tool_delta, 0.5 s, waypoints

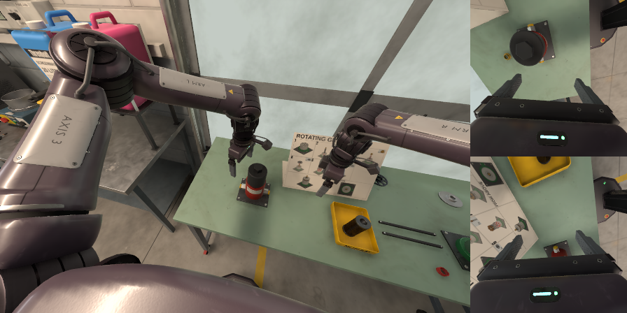R 334 509 330, 0 100 0, -51 0 -86, 110. L 26 484 398, 1 100 1, -57 1 -82, 110. Base. Camera 1612, 0 74 67, 100 0 0

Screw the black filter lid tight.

R499500500 L467542494499500500500 B500500500
